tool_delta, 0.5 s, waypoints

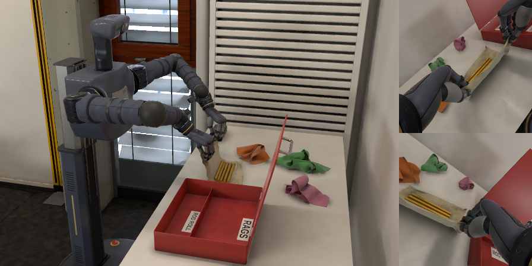R 37 819 1754, 15 99 3, 95 -14 -28, 0, tips 14 37 125, 20 48 125, 4 46 125, -12 47 122, -27 49 110. L 72 823 1968, -7 98 -18, -81 5 58, 0, tips 15 -42 125, 22 -52 126, 5 -50 126, -13 -47 121, -27 -49 109. Base. Camera 1747, 0 38 93, 100 0 0

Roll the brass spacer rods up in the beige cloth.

R499457515492500500500t502516494i499493497m500497499r500501500l500500500 L505531522510501497500t501486494i498510496m500504498r500500500l500499500 B500500500
